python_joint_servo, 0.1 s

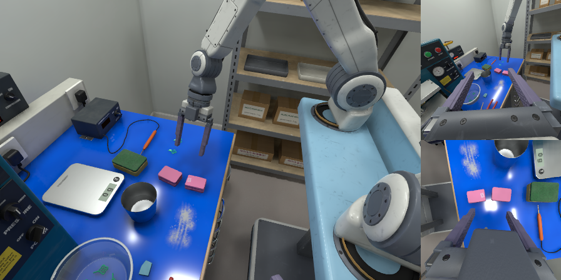R joints -5 34 120 46 26 -114, 669 -70 868, 8 33 -94, 97 -23 0, 73. L joints 77 25 126 47 96 14, 494 327 1081, 57 -79 -23, -82 -55 -13, 80. Torso joints 693. Camera 533 380 1344, 12 -72 -69, -97 -23 7
right.servo_j([-0.093, 0.601, 2.097, 0.809, 0.460, -1.981])
right.gripper.move(0.073)
left.servo_j([1.348, 0.439, 2.203, 0.824, 1.679, 0.236])
left.gripper.move(0.080)
torso.move(0.693)

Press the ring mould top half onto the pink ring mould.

finish()
